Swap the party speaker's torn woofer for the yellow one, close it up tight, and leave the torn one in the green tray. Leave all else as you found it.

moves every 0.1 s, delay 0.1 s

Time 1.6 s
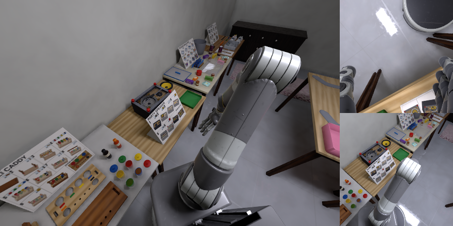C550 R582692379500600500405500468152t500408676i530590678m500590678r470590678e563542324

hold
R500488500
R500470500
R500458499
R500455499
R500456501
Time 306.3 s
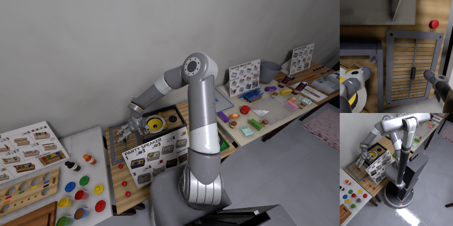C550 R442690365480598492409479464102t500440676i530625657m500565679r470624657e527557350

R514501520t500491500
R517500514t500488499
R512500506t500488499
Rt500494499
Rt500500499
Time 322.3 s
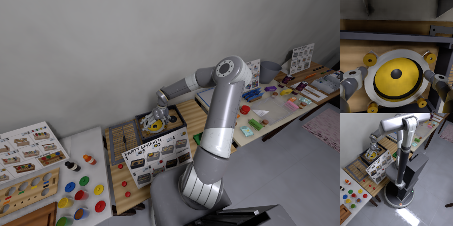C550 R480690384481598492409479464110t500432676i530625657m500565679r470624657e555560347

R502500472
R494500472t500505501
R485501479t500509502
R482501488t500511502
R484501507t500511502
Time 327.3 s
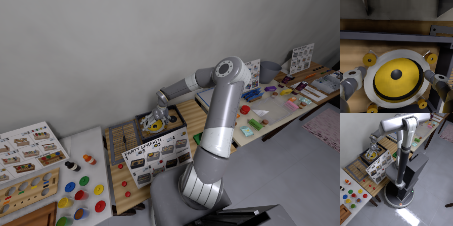C550 R480691385481598492409479464112t500430676i530625657m500565679r470624657e555560347

R501500498
R503500487
R505500476
R502500472
R494500472t500506501
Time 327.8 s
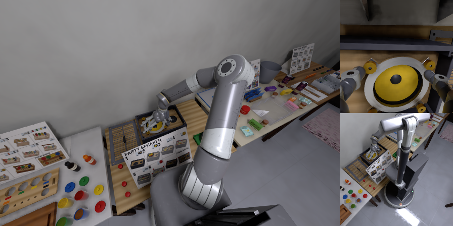C550 R481691379481598492409480463116t500426675i530625657m500565679r470624657e555558344

R486501479t500510502
R482501489t500512502
R484501507t500511502
R490501523t500505501
R498500528t500499500
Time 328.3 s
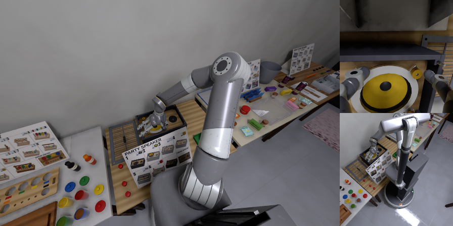C550 R475691375481598492409480464104t500438677i530625657m500565679r470624657e551555345

R506500526t500494499
R513501519t500490499
R518501512t500488498
R516500493t500489498
R509500478t500495499e508491489
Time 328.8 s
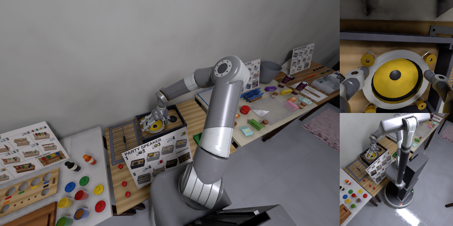C550 R479691384481598492409479464109t500433676i530625657m500565679r470624657e554560347

R501500472t500500501e503490491
R494500473t500505501
R486500480t500510502
R482501489t500512502
R484501507t500511502
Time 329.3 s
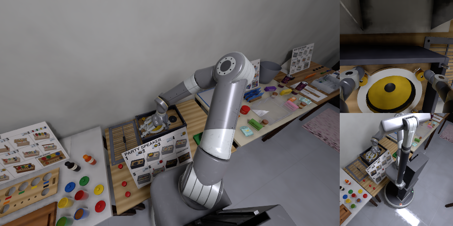C550 R478691372481598492409480464114t500428675i530625657m500565679r470624657e554555343

R490501523t500506501
R498500529t500499500
R507500527t500494499
R514501520t500490499
R518501512t500487499
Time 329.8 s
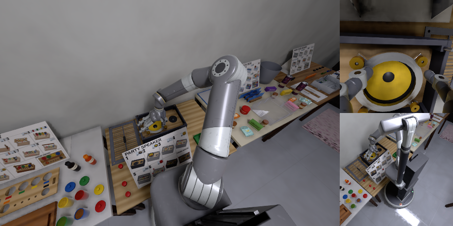C550 R476691383481598492409479463101t500441677i530625657m500565679r470624657e552559348

R515500493t500490499
R509499478t500495499
R501499473t500500499
R493500474t500505501
R486501479t500510502
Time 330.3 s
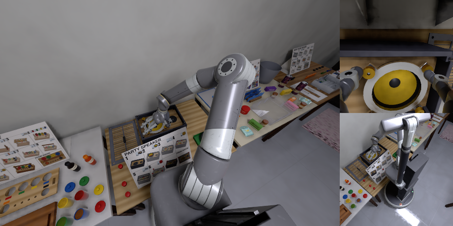C550 R481691376481598492409480463119t500423674i530625657m500565679r470624657e555556344

R482501489t500511502
R484501507t500512502
R490500523t500507501e500514512
R498500529t500501500
R506501527t500495500
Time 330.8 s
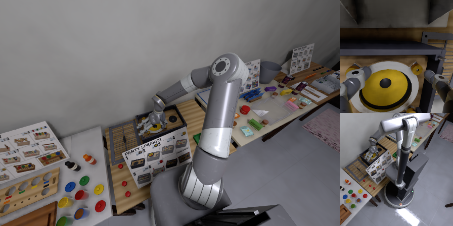C550 R474691378481598492409479464102t500440677i530625657m500565679r470624657e551557346

R514501520t500491499
R517500513t500489499
R512500506t500490499
Rt500495499
Rt500499500
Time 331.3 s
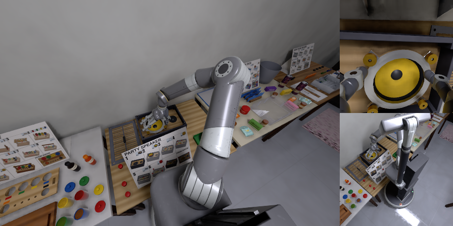C550 R479691385481598491409479464111t500431676i530625657m500565679r470624657e555560347

Rt500501500
R500498500t500502500
R498486501
R494475503
R480480509
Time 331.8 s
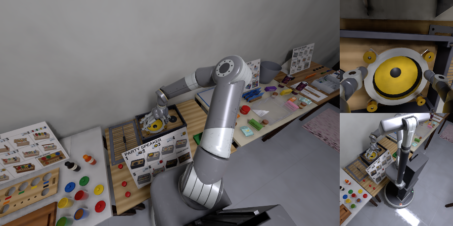C550 R479687385481598492409479463110t500432676i530625657m500565679r470624657e555559346

R464491515
R456500519
R455502519
R456502518
R456502518e469520517
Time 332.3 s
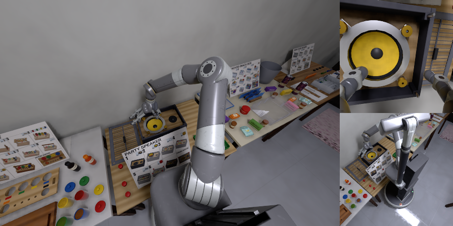C550 R458684394481598491409479464110t500432676i530625657m500565679r470624657e542562352

R457502518
R460501517
R465501514
R473501511
R485501507
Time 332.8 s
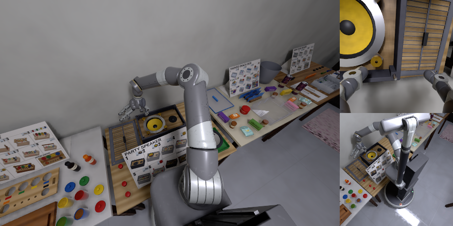C550 R437685403481598491409479464110t500432676i530625657m500565679r470624657e525573360

hold
hold
hold
R500506500501501501500
R501512500
